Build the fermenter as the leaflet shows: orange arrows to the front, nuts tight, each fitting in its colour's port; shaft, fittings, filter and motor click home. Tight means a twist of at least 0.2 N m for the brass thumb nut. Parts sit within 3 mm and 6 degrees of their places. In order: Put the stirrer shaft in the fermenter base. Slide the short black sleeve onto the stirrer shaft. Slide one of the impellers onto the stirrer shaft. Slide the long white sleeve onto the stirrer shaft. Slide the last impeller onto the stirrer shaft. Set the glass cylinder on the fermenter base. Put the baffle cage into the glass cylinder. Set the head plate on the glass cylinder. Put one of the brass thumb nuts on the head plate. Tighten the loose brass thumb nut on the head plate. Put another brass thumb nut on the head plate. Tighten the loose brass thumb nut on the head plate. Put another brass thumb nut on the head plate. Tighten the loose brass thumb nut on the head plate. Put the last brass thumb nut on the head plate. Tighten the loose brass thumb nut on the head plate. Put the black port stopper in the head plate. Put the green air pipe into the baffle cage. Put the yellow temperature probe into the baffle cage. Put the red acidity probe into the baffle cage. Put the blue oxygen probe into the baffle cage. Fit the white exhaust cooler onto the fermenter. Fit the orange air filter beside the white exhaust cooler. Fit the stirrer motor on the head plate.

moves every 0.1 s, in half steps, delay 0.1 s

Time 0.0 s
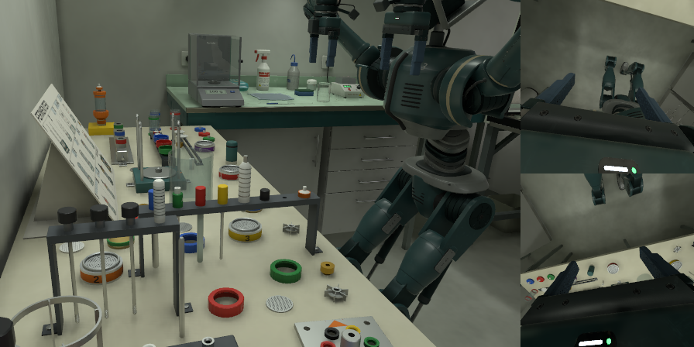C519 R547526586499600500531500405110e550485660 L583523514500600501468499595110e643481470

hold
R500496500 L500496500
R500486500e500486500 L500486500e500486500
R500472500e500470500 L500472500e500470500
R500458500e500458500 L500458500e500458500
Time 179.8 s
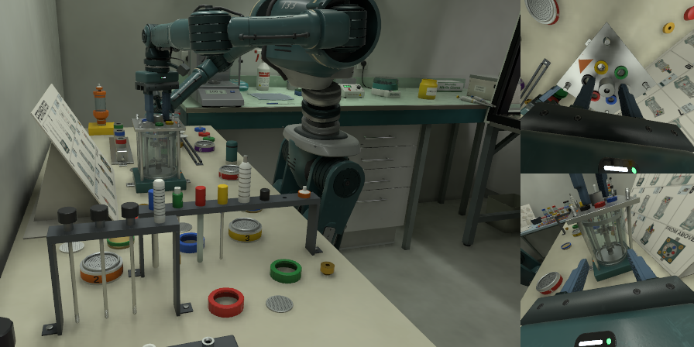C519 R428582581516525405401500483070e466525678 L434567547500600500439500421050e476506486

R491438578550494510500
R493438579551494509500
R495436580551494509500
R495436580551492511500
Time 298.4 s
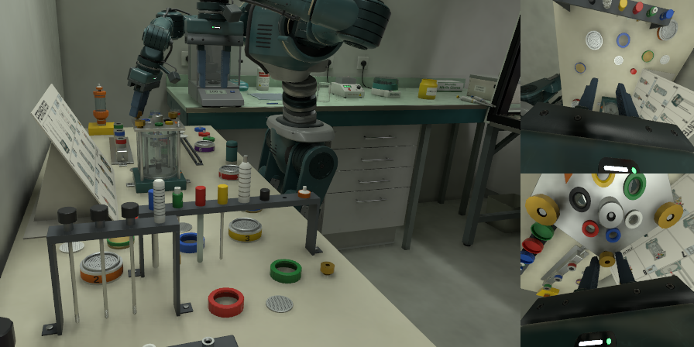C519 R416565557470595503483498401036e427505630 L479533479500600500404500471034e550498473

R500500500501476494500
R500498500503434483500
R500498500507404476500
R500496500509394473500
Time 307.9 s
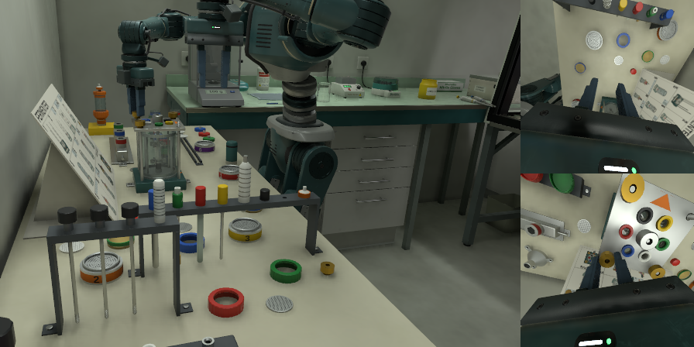C519 R417564557500600500563500422026e427506631 L479533479500600500404500471034e550498473

R500500500502608501500
R500500500502608501500
R500500500502608501500
R500500500500608500500
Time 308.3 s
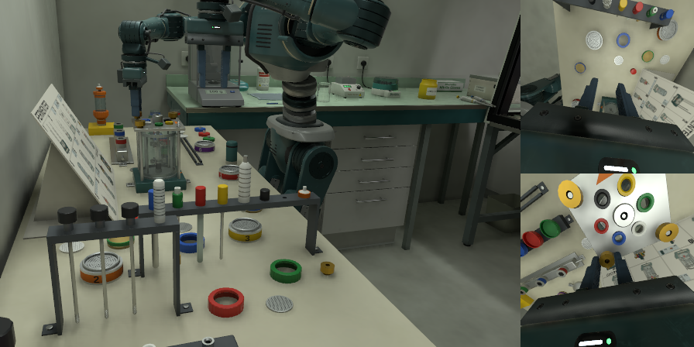C519 R417564557500600500490500400026e427506631 L479533479500600500404500471034e550498473

R500500500501608498500
R500500500501608498500
R500500500502608501500
R500500500503608499500
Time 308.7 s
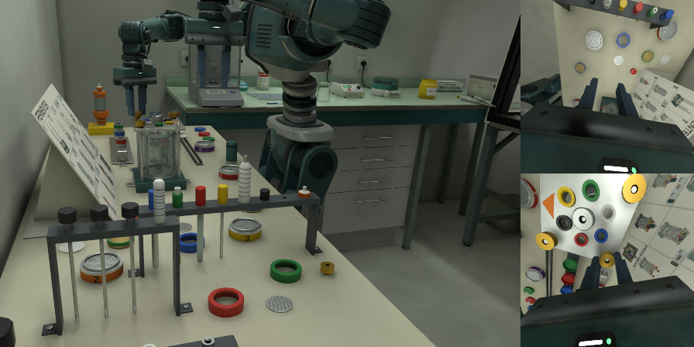C519 R417564557500600500423500437026e427507631 L479533479500600500404500471034e550498473

R498500499501608498500
R498500499500608500500
R498500499500608500500
R498500499500608500500
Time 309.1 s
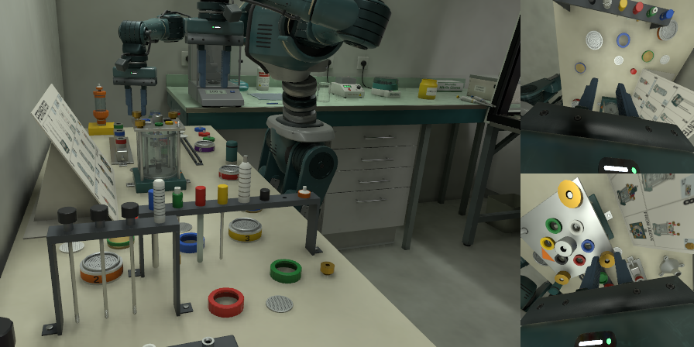C519 R417564557500600500400500510026e427507631 L479533479500600500404500471034e550498473

R498500499500608500500
R498500499500608500500e501512498
R498500499500608500500
R498500499500608500500
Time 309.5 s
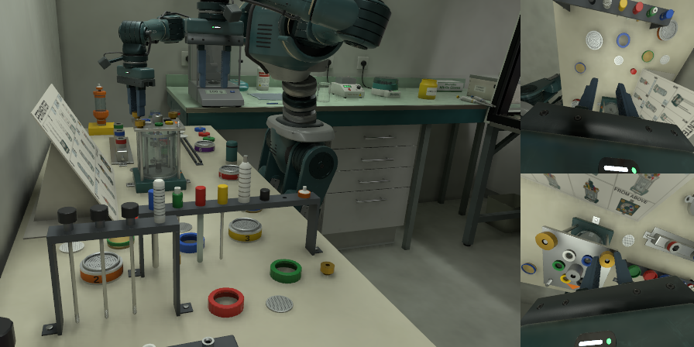C519 R417564557500600500437500577026e427509631 L479533479500600500404500471034e550498473

R498500499500608500500
R498500499502608501500
R498500499503608499500
R498500499501608498500
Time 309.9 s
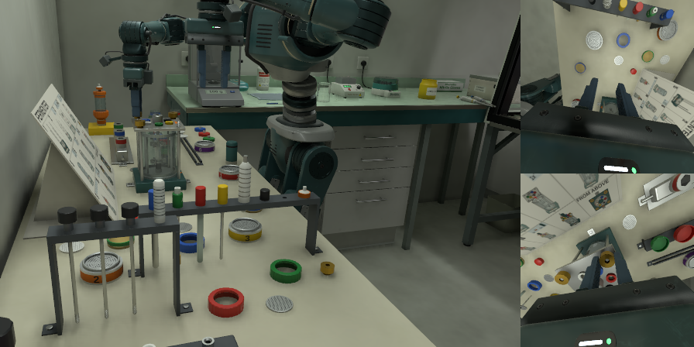C519 R417564557500600500510500600026e427510631 L479533479500600500404500471034e550498473

R498500499500608500500
R498500499502608501500
R498500499502608501500
R498500499500608500500
